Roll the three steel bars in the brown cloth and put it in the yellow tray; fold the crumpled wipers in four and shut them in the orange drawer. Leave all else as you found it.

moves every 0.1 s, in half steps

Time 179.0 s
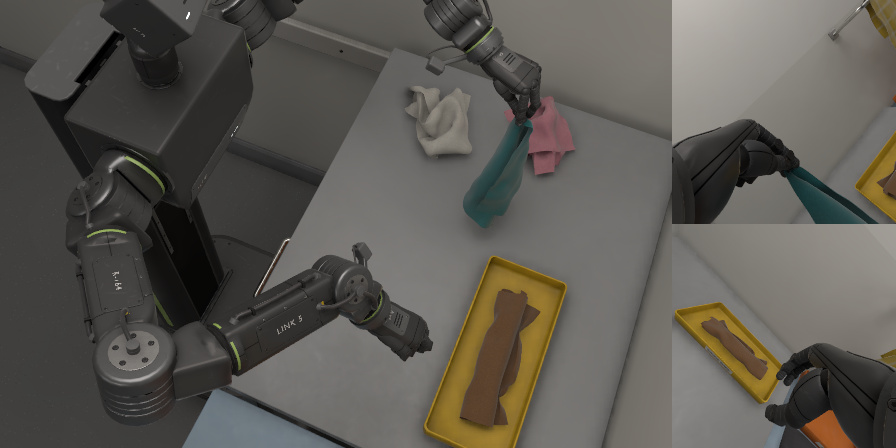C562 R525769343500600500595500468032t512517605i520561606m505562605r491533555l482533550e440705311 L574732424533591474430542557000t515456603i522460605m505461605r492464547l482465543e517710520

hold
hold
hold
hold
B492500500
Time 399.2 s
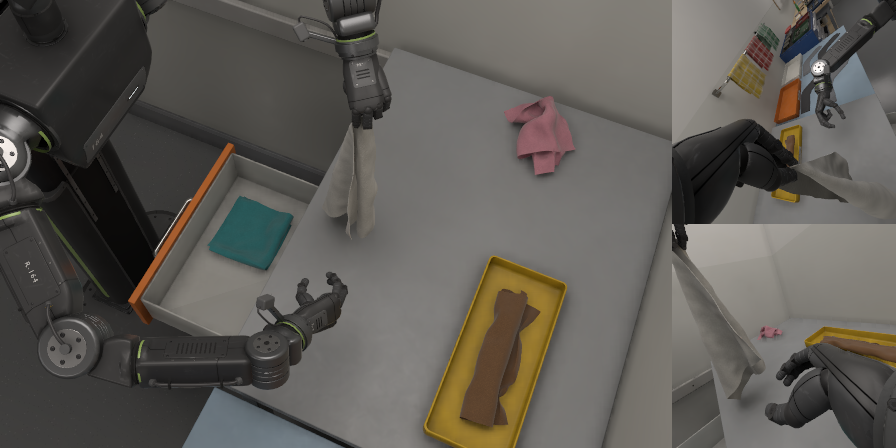C562 R491787375487554583599500515030t513518605i520561605m505561605r492534555l482533550e399761338 L509729419509600502481500598000t512469605i521460605m505460605r491464547l482465543e478696511

R507494488506496500500 L490500509500540500500
R507494488507496502500 L492500508500538500500
R507494488507496502500 L490500509501538502500
R507494490506496500500 L493498510501538502500e509518489
R507494488506496500500 L492498508499538502500e507514490
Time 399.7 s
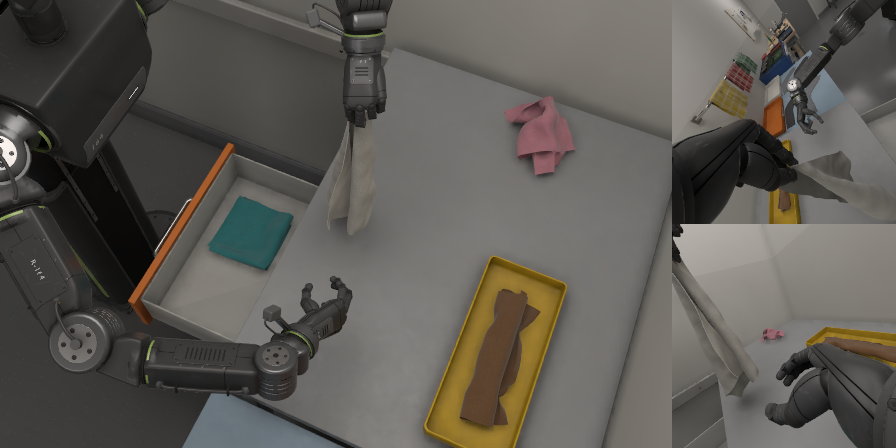C562 R493786372484549586598501518030t513518605i520561605m506561605r492534555l482533550e403761340 L508729421509600500510500600000t512469605i521460605m505460605r491464547l482465543e480700511

R506494490 L492498508500534500500e507512488
R504494493504498501500 L493498506500526500500
R501496496 L495498504500516500500
hold
hold
